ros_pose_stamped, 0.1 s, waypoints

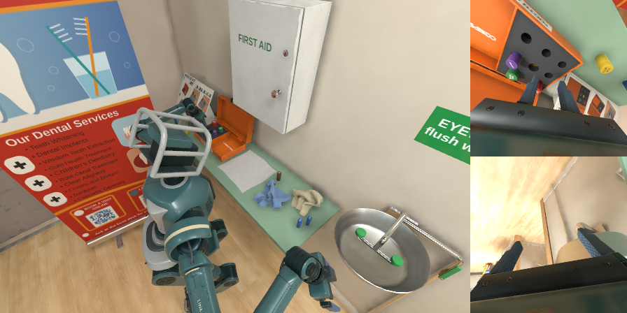R 430 -450 180, 54 -20 -82, 35 94 0, 110. L 214 630 120, 29 30 -91, -72 69 0, 39. Base. Camera 117 -575 935, 18 70 -69, 96 -28 -4
right_pose: {position: {x: 0.4296, y: -0.4503, z: 0.1804}, orientation: {x: 0.169, y: 0.939, z: -0.051, w: 0.296}}
right_gripper: {position: 0.1100}
left_pose: {position: {x: 0.2141, y: 0.6301, z: 0.1203}, orientation: {x: -0.385, y: 0.898, z: 0.082, w: 0.197}}
left_gripper: {position: 0.0386}
base: {forward: 0.0000, left: 0.0000, turn_left: 0.000}

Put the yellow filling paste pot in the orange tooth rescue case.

right_pose: {position: {x: 0.4302, y: -0.4498, z: 0.1801}, orientation: {x: 0.167, y: 0.939, z: -0.051, w: 0.296}}
left_pose: {position: {x: 0.1679, y: 0.6628, z: 0.1148}, orientation: {x: -0.463, y: 0.866, z: 0.087, w: 0.166}}
left_gripper: {position: 0.0416}
base: {forward: 0.0009, left: -0.0003, turn_left: 0.000}
